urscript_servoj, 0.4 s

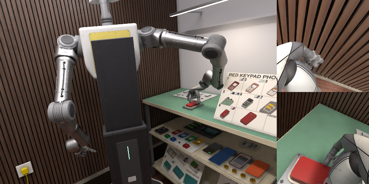R joints -62 54 12 92 -51 44 91, 99 -551 881, -8 22 -97, 94 33 -1, 26, tips 15 21 123, 17 78 123, 7 48 68, -11 46 61. L joints -41 12 -19 83 15 2 68, 168 250 623, 36 -67 -65, -63 -69 36, 104, tips 9 10 133, 25 -112 135, 6 -113 135, -11 -113 131. Torso joints 877. Base. Camera -1014 68 1319, 95 -18 -25, -22 -97 -11
servoj([-1.0835, 0.9342, 0.2080, 1.5999, -0.8886, 0.7757, 1.5846]) # right
rq_move(191) # right
set_thumb([0.015, 0.021, 0.123]) # right
set_index([0.017, 0.078, 0.123]) # right
set_middle([0.007, 0.048, 0.068]) # right
set_ring([-0.011, 0.046, 0.061]) # right
servoj([-0.7177, 0.2128, -0.3378, 1.4429, 0.2541, 0.0332, 1.1796]) # left
rq_move(0) # left
set_thumb([0.009, 0.010, 0.133]) # left
set_index([0.025, -0.112, 0.135]) # left
set_middle([0.006, -0.113, 0.135]) # left
set_ring([-0.011, -0.113, 0.131]) # left
set_torso([0.877])
set_base([0.000, 0.000, 0.0000])

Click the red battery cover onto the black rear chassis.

servoj([-1.0775, 0.9323, 0.2032, 1.5948, -0.8901, 0.7748, 1.5821]) # right
rq_move(229) # right
set_thumb([0.016, 0.029, 0.121]) # right
set_index([0.018, 0.070, 0.121]) # right
servoj([-0.7182, 0.2126, -0.3376, 1.4441, 0.2537, 0.0323, 1.1797]) # left
set_base([0.000, 0.000, 0.0001])
